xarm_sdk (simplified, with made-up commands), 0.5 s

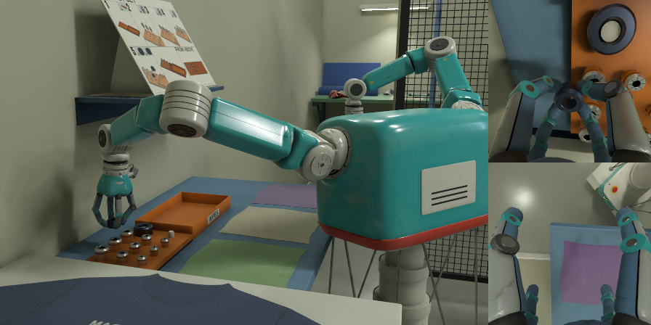R 434 -213 142, 0 0 -100, 0 100 0, 126, tips 0 -73 123, 72 0 123, 0 72 123, -72 0 123. L 357 647 72, 8 7 -99, -6 -100 -7, 28, tips 0 20 123, 21 0 123, 0 -21 123, -20 0 123. Base. Camera -841 983 488, 84 -50 -22, -51 -86 -1
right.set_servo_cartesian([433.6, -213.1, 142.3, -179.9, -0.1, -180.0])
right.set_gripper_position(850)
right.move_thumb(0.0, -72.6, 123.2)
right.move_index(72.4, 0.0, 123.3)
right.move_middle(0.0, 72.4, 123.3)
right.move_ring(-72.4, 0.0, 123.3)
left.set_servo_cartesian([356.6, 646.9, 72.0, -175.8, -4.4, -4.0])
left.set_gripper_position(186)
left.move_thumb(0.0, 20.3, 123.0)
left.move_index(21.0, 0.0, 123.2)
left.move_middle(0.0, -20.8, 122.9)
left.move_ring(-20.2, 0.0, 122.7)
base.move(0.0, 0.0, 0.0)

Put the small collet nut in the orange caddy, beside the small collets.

right.set_servo_cartesian([433.6, -213.1, 142.3, -180.0, -0.1, -180.0])
left.set_servo_cartesian([327.3, 565.2, 71.3, -176.1, -4.4, -4.0])
left.set_gripper_position(88)
left.move_thumb(0.0, 8.5, 117.9)
left.move_index(3.3, 0.0, 115.2)
left.move_middle(1.0, -3.8, 115.9)
left.move_ring(-5.3, 0.0, 115.8)
base.move(-0.3, 0.0, 0.0)
